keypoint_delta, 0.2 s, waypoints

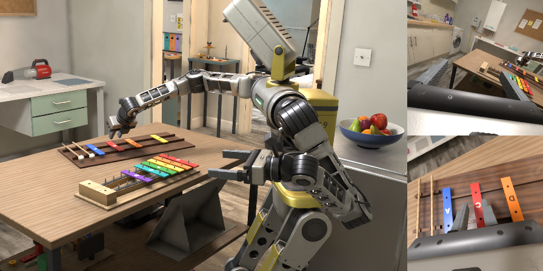R -350 575 1855, -40 74 54, 81 0 59, 28. L 57 400 1087, -94 7 33, 32 -8 94, 110. Base. Camera 1492, 1 29 96, 100 -4 0

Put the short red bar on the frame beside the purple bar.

R493502514501499501501499500 L500500500 B500500500
